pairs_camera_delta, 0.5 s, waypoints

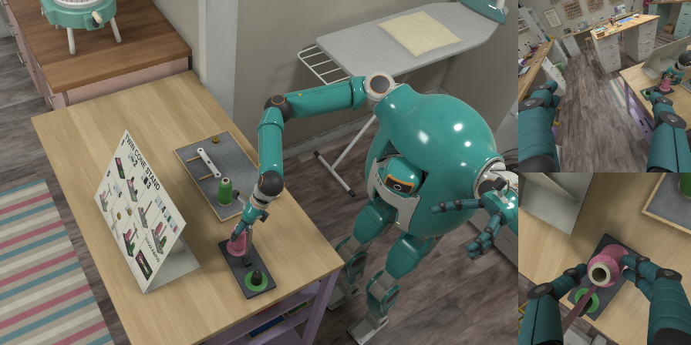R -62 186 1572, -41 65 64, 44 -47 77, 48, tips 0 -33 145, 12 31 146, -12 34 146. L 434 125 1124, -89 45 2, -25 -53 81, 126, tips 0 75 145, 12 -74 147, -12 -74 147. Base. Camera 2207, 7 -66 -75

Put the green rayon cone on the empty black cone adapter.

R: position x=+0 y=-21 z=-13 rotation rx=-0.3 ry=+0.4 rz=+0.6 grip=+7 thumb thumb_x=+0 thumb_y=-4 thumb_z=+0 index index_x=+0 index_y=+4 index_z=+0 middle middle_x=+0 middle_y=+1 middle_z=+0 | L: position x=+0 y=+0 z=+0 | base forward=+0 left=+0 turn_left=+0.0
